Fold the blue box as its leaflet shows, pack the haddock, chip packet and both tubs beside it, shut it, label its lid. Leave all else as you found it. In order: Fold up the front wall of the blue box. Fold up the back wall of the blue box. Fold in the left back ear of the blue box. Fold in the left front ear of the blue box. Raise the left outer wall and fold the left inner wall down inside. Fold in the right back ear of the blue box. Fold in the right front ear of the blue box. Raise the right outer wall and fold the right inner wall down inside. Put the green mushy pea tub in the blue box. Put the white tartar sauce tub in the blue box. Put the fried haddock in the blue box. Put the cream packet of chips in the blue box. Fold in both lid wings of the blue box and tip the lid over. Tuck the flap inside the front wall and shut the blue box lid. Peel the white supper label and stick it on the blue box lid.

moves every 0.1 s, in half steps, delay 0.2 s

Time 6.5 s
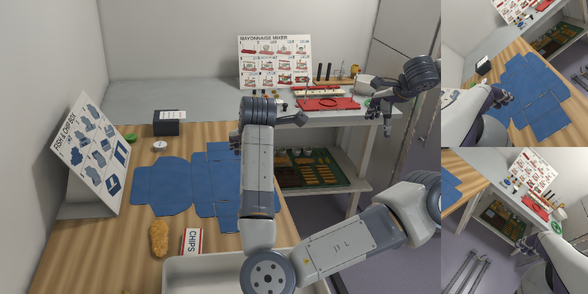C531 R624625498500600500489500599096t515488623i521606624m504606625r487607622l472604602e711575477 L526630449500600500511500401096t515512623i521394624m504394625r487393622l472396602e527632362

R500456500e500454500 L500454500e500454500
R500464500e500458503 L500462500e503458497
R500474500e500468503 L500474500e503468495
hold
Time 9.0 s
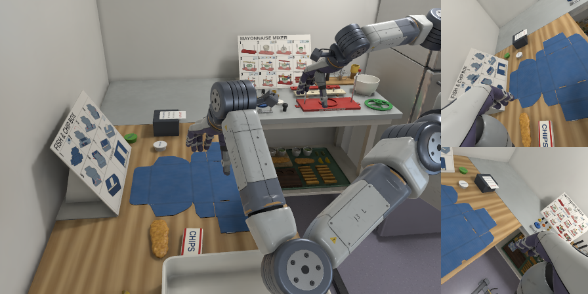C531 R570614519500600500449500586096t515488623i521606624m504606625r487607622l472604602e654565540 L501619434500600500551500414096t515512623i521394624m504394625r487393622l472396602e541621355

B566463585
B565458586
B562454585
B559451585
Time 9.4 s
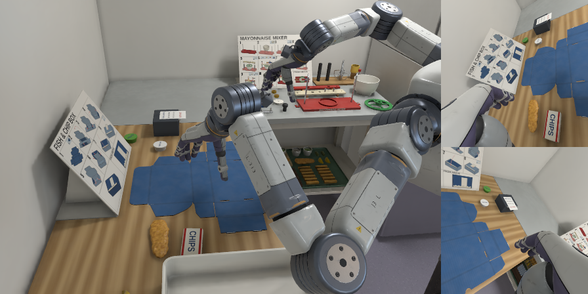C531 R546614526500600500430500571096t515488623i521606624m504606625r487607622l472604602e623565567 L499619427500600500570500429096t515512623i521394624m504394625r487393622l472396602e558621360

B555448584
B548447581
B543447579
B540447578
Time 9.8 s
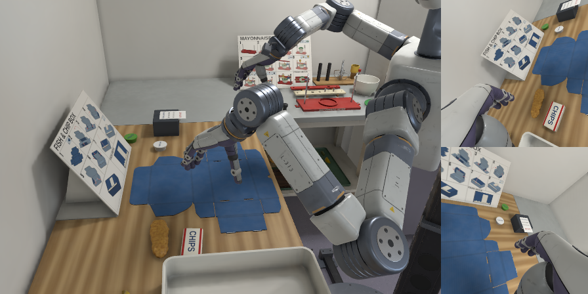C531 R528614530500600500415500552096t515488623i521606624m504606625r487607622l472604602e594565587 L506619422500600500586500448096t515512623i521394624m504394625r487393622l472396602e581621371

B534449573
B528450569
B523453565
B519457560
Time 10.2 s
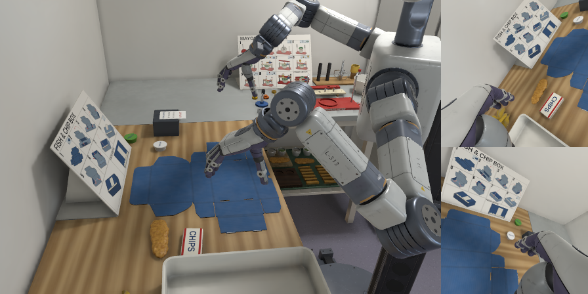C531 R517614528500600500405500532096t515488623i521606624m504606625r487607622l472604602e570565599 L520619419500600500595500468096t515512623i521394624m504394625r487393622l472396602e604621385

B515462554
B511467547
B508472541
B506476535
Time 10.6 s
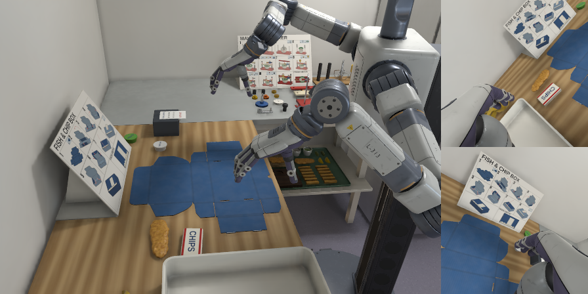C531 R514614525500600500401500516096t515488623i521606624m504606625r487607622l472604602e556565603 L535619418500600500599500484096t515512623i521394624m504394625r487393622l472396602e623621397

B504481528
B503485521
B502491513
B501496506
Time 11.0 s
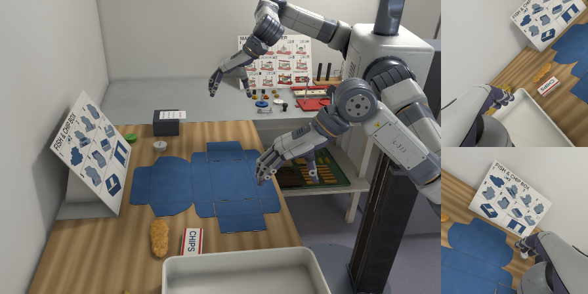C531 R514614522500600500400500506096t515488623i521606624m504606625r487607622l472604602e549565604 L546619417500600500600500494096t515512623i521394624m504394625r487393622l472396602e634621405

hold
hold
hold
hold
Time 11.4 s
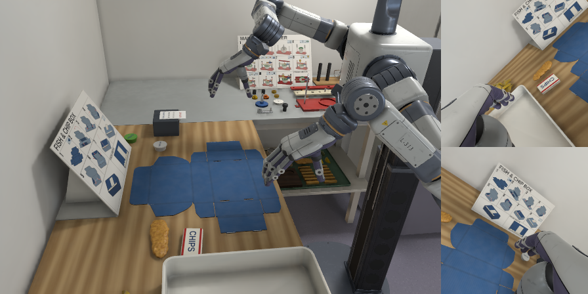C531 R514614522500600500400500504096t515488623i521606624m504606625r487607622l472604602e548565604 L547619417500600500600500496096t515512623i521394624m504394625r487393622l472396602e635621406

hold
hold
hold
hold
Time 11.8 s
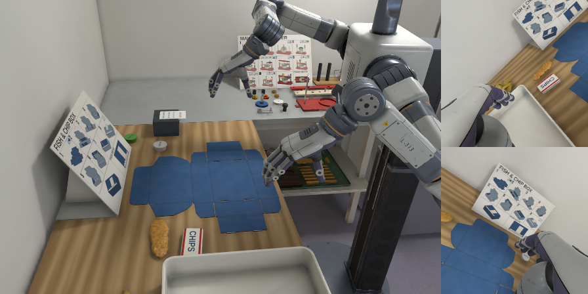C531 R514614522500600500400500504096t515488623i521606624m504606625r487607622l472604602e548565604 L547619417500600500600500496096t515512623i521394624m504394625r487393622l472396602e635621406

Lt504498501i500498499
Lt531479502i501490496m500493499r500498499
Lt555449491i503474485m500482496r499488496l498496498
Lt554422471i505467477m500469489r497480491l494491493
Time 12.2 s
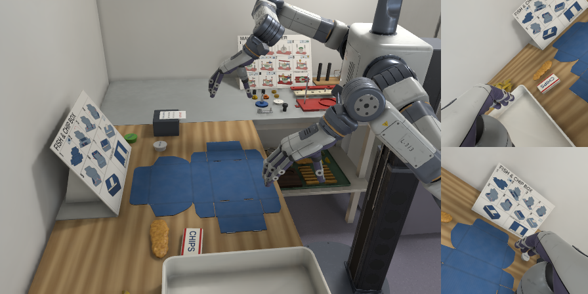C531 R514614522500600500400500504096t515488623i521606624m504606625r487607622l472604602e548565604 L547619417500600500600500496096t518511624i521394624m504394625r487393622l472396602e635621406

Lt520412454i505472477m500463480r496468480l490485487
Lt489433461i503483483m500476485l491485485
Li501493492m501488490r498486488
Lt485486493i500496495m501494494r499495494l497494493
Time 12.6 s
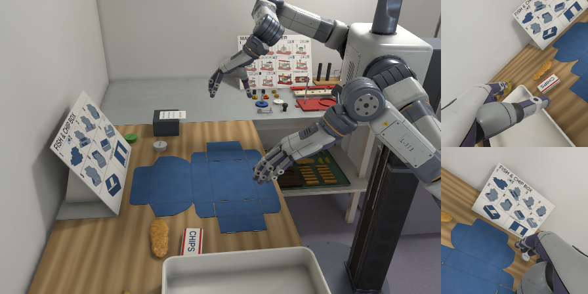C531 R514614522500600500400500504096t515488623i521606624m504606625r487607622l472604602e548565604 L547619417500600500600500496048t578421588i526362603m504355610r484365607l465386595e635621406

Lt491494498r499497496
hold
R502504496496500498500 Lt497498499
R507514489492500493500 Ll499498497
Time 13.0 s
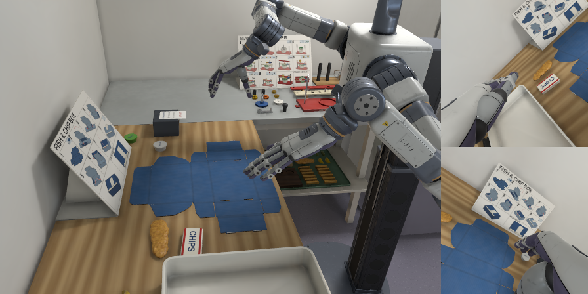C531 R514614522500600500400500504096t515488623i521606624m504606625r487607622l472604602e548565604 L547619417500600500600500496030t558398576i526359601m505347602r483356598l461380589e635621406

R513524482486500488500
R521534475478502482500e493524508
R528540467470504478500e493530513 Lt501500499
R537546460463506470500e491538515
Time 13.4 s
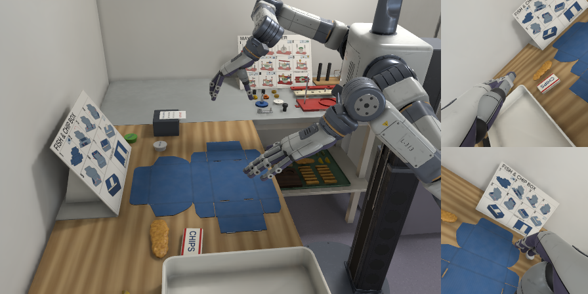C531 R516617519505600493400505504096t515488623i521606624m504606625r487607622l472604602e547568605 L547619417500600500600500496028t556396575i526359600m505347602r482355597l461380589e635621406

R547548450457508465500e488554514 Lt499500500
R556548445450512458500e489562519
R563544441446516449500e491572520
R569536439441520440500e494574525
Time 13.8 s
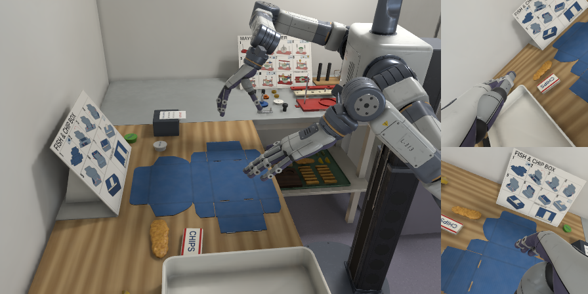C531 R525626510524592468404526505096t515488623i521606624m504606625r487607622l472604602e545577608 L547619417500600500600500496028t556396574i526359600m505347602r482355597l461380589e635621406

R572524437438524432500e497584525
R572512439437530425500e502592524
R569496445435536416500e508602529
R558484454436540408500e514600527
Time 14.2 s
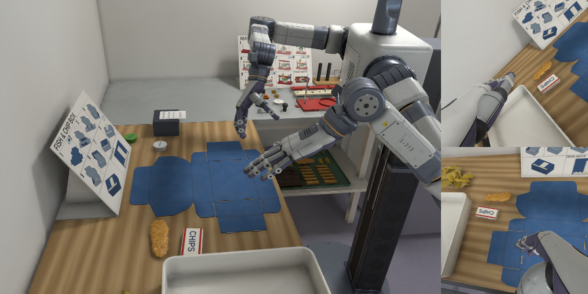C531 R539631496547556432423564499096t515488623i521606624m504606625r487607622l472604602e544593612 L547619417500600500600500496028t555396575i526359600m505347602r482355597l461380589e635621405

R544472465436544398500e522602534
R527466476438544391500e528604529
R516462487442544387500e531594526
R509466495447540386500e533586522
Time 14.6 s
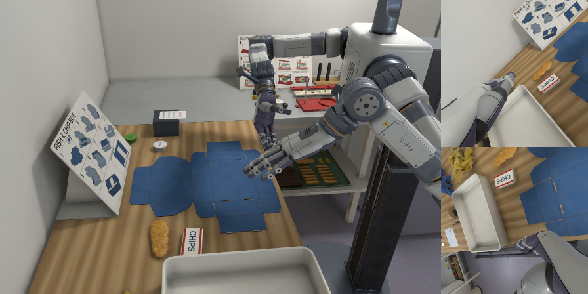C531 R549625487540492409472594479096t515488623i521606624m504606625r487607622l472604602e548612618 L547619417500600500600500496028t555396575i526359600m505347602r482355597l461380589e635621406

R498470507450538386500e535578518
R487480518449536382500
R477492532449536379500
R470508542449534376500e547570516
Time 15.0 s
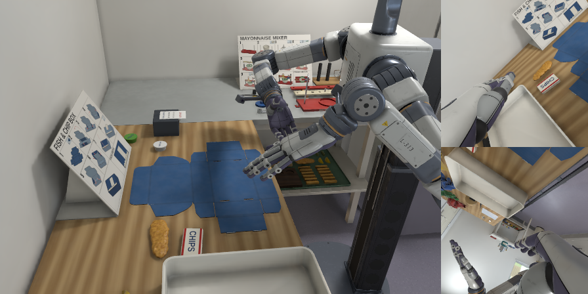C531 R548616486489446416531578446096t515488623i521606624m504606625r487607622l472604602e555628622 L547619417500600500600500496028t555396575i526359600m505347602r482355597l461380589e635621406

R466524550448532378500e549568517
R467542558446532379500e554570516
R470556565446534385500e555564514
R477572570447534386500e557558516
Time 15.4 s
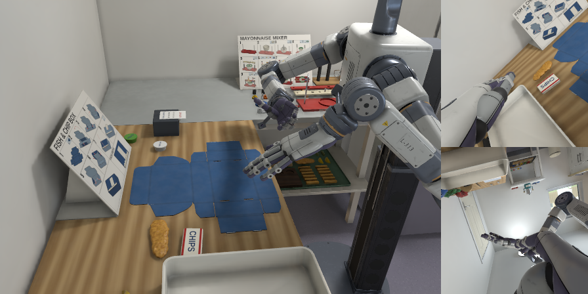C531 R539619496429457444556514418096t515488623i521606624m504606625r487607622l472604602e564641625 L547619417500600500600500496028t555396575i526359600m505347602r482355597l461380588e635621406

R485582574446536392500e557552516
R496590575448538398500e557548513
R507594576449540405500e556544512
R518596573454542414500e556540512
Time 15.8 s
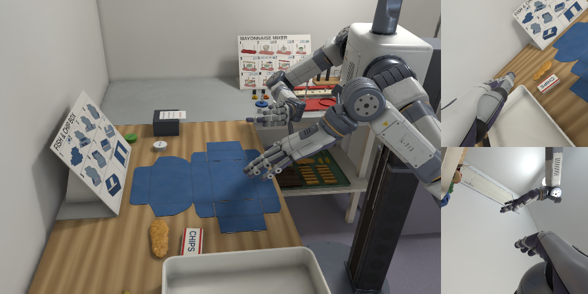C531 R534635511405508471521450416096t515488623i521606624m504606625r487607622l472604602e575651628 L547619417500600500600500496028t555396575i526359600m505347602r482355597l461379588e635621406

R528594573457544421500e552536510
R535590569462544428500e550530508
R541584567467542434500e548526508
R546574560471542441500e543522506
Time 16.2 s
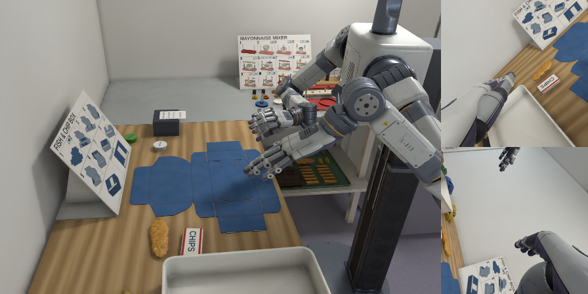C531 R539655526417555487464431438096t515488623i521606624m504606625r487607622l472604602e585658631 L547619417500600500600500496028t555396575i526359600m505347602r482355597l461379588e635621406

R548568556474540449500e541520506
R547558549480536457500e535518505
R544548545485532466500e529514505
R540538537489528470500e525512503
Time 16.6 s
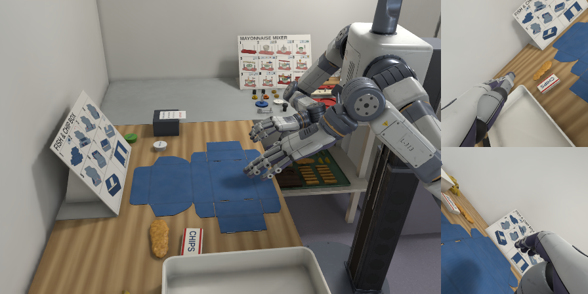C531 R549671538441580492426442466096t515488623i521606624m504606625r487607622l472604602e593662633 L547619417500600500600500496029t555396575i526359600m505347602r482355597l461379588e635621406

R535532531491524476500e521508501 Ll500498497
R526522523493518482500e516506500
R518516516496512488500e511504501
R510508510499508493500e506504501 Ll499498497
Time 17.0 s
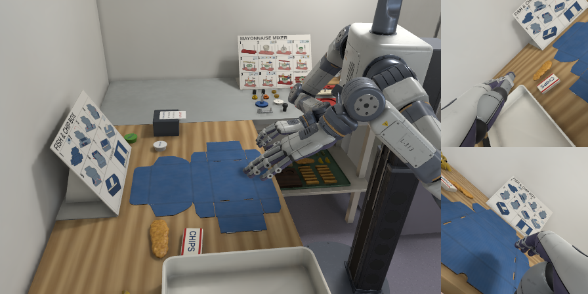C531 R557679545456590495412456485096t515488623i521606624m504606625r487607622l472604602e598663633 L547619417500600500600500496029t555396575i526359600m505347602r482355597l461379588e635621406

hold
hold
hold
hold
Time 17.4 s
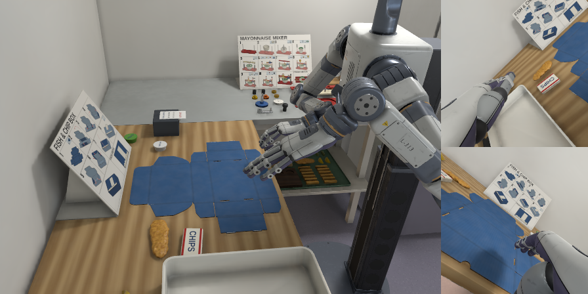C531 R559680547460591496409459490096t515488623i521606624m504606625r487607622l472604602e599664633 L547619417500600500600500496029t555396575i526359600m505347602r482355597l460379588e635621406

L498502501
L497506503502502499500i501498497
L494510505502504499500
L489516509504506499500e491510502
L484522513504508499500e488516504
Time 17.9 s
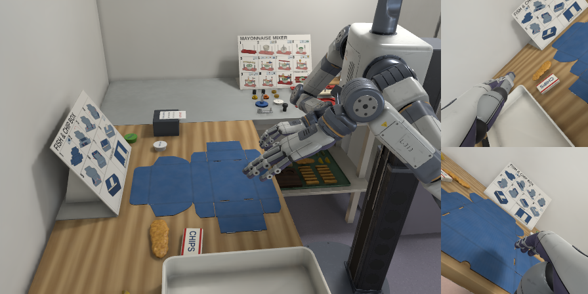C531 R559680547460591496409459490096t515488623i521606624m504606625r487607622l472604602e599664633 L547620418501600501600499494028t555396575i527359600m505347602r482355597l460379588e635621406

L483526517504510499500e484518505
L478530520504514499500e484516505
L476536524507516499500e479520506
L473540530509518498500e479522506
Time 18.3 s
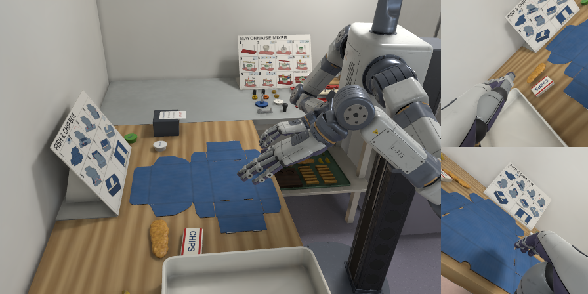C531 R559680547460591496409459490096t515488623i521606624m504606625r487607622l472604602e599664633 L543625421502600503599499488028t555396575i527359601m505347602r482355597l460379588e632624406

L469544535509518498500e475524507
L464546542509520498500e471522508
L464548547509522498500e468524511
L461550554507526499500e465524510
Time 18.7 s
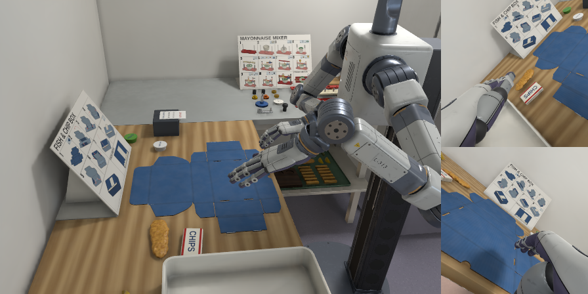C531 R559680547460591496409459490096t515488623i521606624m504606625r487607622l472604602e598664633 L538633428504600509597498475028t555396575i527359601m505347602r482355597l460379588e627628408

L461552560508528501500e462526513
L460552565508528501500e459524513
L459552574508530501500e453522515
L460550578506530501500e450520515
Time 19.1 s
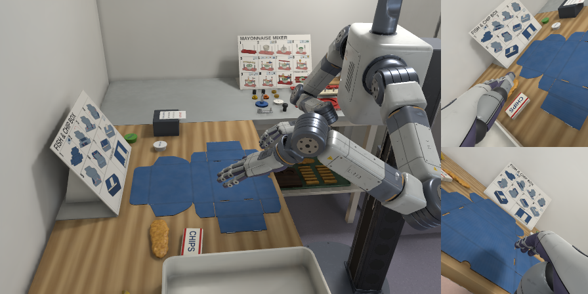C531 R559680547460591496409459490096t515488623i521606624m504606625r487607622l472604602e599664633 L530643439507599513591500458028t555396575i527359601m505347602r482355597l460379588e620632410

L461548583506532501500e449518516
L464548586504532502500e447514517
L465546587505534503500e447510517
L471544588503534503500e447506517
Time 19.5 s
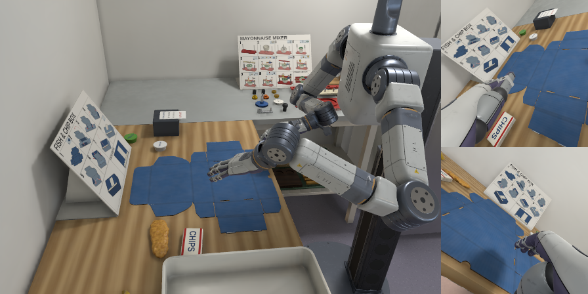C531 R559680547460591496409459490096t515488623i521606624m504606625r487607622l472604602e598664633 L523653455510598515579501439028t555396575i527359601m505347602r482355597l460379588e609635413

L473544588501534504500e447504517
L478542587498534504500e444498517
L480540583497532505500e444494517
L483540578495532504500e446490516
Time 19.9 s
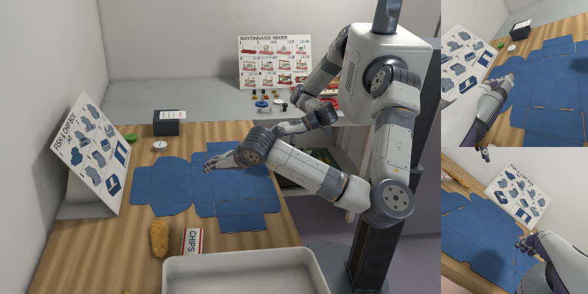C531 R559680547460591496409459490096t515488623i521606624m504606625r487607622l472604602e599664633 L518661472511599513563503423028t555396575i527359601m505347602r482355597l460379588e598636416

L487538570494532505500e449488516
L490538564494530505500e451486516
L494534556494528505500e454482514
L496534549491526505500e457480514
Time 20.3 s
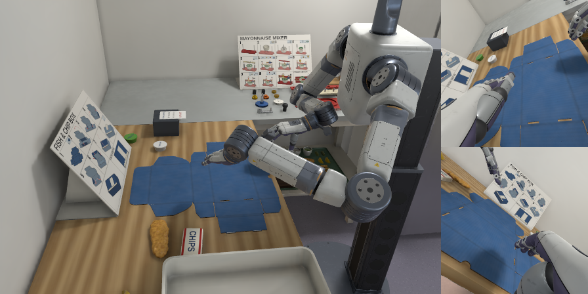C531 R559680547460591496409459490096t515488623i521606624m504606625r487607622l472604602e598664633 L515669486510599506545501411028t555396575i527359601m505347602r482355597l460379588e587634420

L494532541491526505500e459478513
L495532535489524506500l500498497e462478513
L497530528491522505500e465476510
L498526520491518505500e469476509
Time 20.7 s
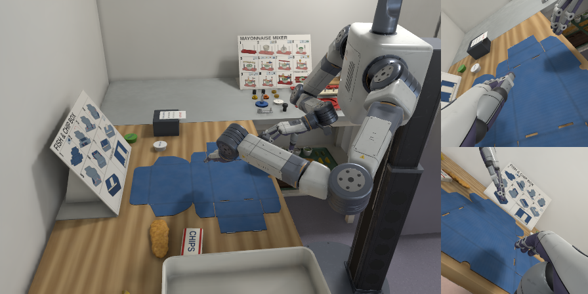C531 R559680547460591496409459490096t515488623i521606624m504606625r487607622l472604602e599664633 L514675494508600499529496404028t555396575i527359600m505347602r482355597l460379587e579630423

L498522514491516505500e473478509
L498520510491514505500e475478507
L498518507493512503500e478482508
L497516505494510502500e482486507
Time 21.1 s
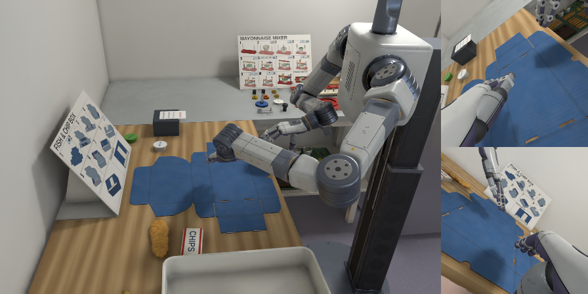C531 R559680547460591496409459490096t515488623i521606624m504606625r487607622l472604602e599664633 L513680497504600491518490402028t555396575i527359600m505347602r482355597l461379588e574625424

L498512504494508502500e487490506
L498508501494506502500e491492505
Le494494502
L500502500
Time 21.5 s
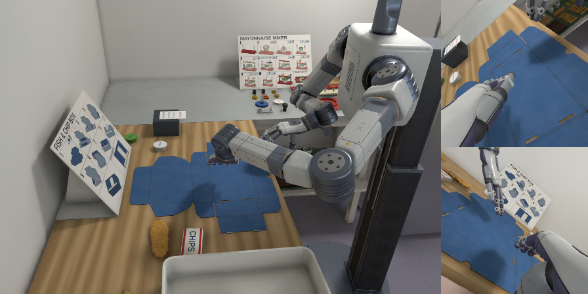C531 R559680547460591496409459490096t515488623i521606624m504606625r487607622l472604602e599664633 L512682498502599487512486402028t555396575i527359600m505347602r482355597l461379588e571623425

hold
hold
Rt500501500i500499500m500499500r500499500l500499500 L500506500500502500500
Rt500512501i500488501m500488500r500488500l500491505 L502532499
Rt500511501i500485501 L502562499
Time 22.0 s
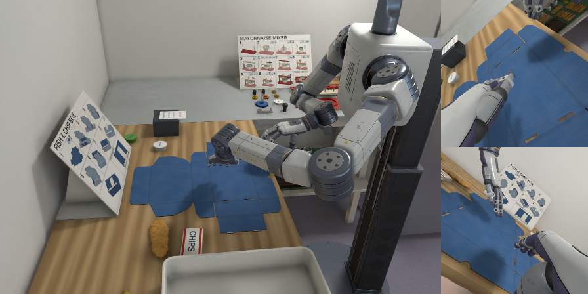C531 R559680547460591496409459490096t515488623i521606624m504606625r487607622l472604602e599664633 L512683498502599486512486402028t555396575i527359600m505347602r482355597l461379588e570623425

Rt500514501i500487501m500488500r500489500 L502576499
Rt500513500i500488500m500488500r500488500l501490503 L501572502
Rt500513500i500489500m500488500r500488500l501489502 L501556502
R500502500t500511500i500490500m500488500r500488500l500488501 L504536502
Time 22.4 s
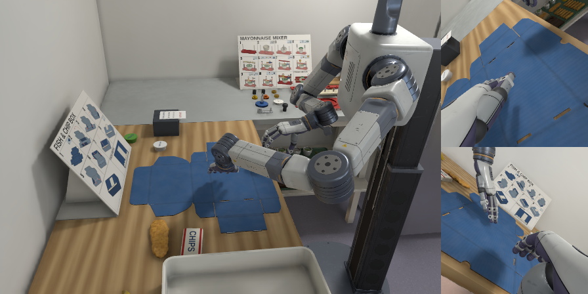C531 R559680547460591496409459490074t515502625i521590626m504593625r488593622l472595607e599664633 L513694498502599486511486402028t555396575i527359600m505346602r482355597l461379588e571628428

R500514500t500505500i500499500m500499500r500494500l500495500 L518518501
R500530500t501516498i500494499m500497499r500496500l500497500 L537512504m499503503
R498540501497500500500t500501500i500497500m500498500l500499500 L548510505i501498497m501504504
R498538501t501513498i500490499m500493499 L549508504i501498497m503504505
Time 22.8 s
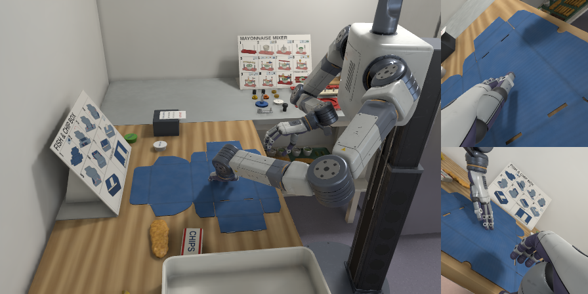C531 R559682546460591496409459490052t515514624i521580626m504582625r488580622l473582609e599664633 L514699498501599488512488401030t555396575i526358599m502344598r482355597l461379587e573630427

R501524502t499494500i500502500m500498500 L535508502i502498496m504503504
Rt499495500i500503500 L520508499i502498496m505505507
R500502500t499492501 Li502498496m506505506
Li502498496m506506507
